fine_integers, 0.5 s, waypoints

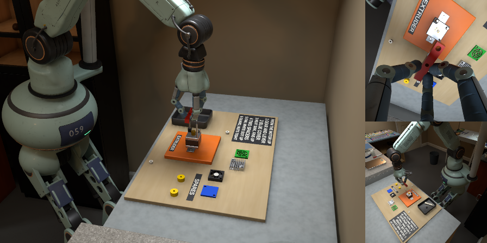R 486 90 165, -7 -3 -100, 92 39 -7, 11, tips 0 -16 146, 9 8 143, -9 8 143. Base. Camera 1110 -698 717, -56 67 -49, 78 63 -3
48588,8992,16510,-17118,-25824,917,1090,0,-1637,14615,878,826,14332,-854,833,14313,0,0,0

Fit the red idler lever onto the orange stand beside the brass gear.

48624,12123,15213,-17060,-25744,993,0,0,-555,14106,319,124,13935,-369,218,13972,-11,5,0
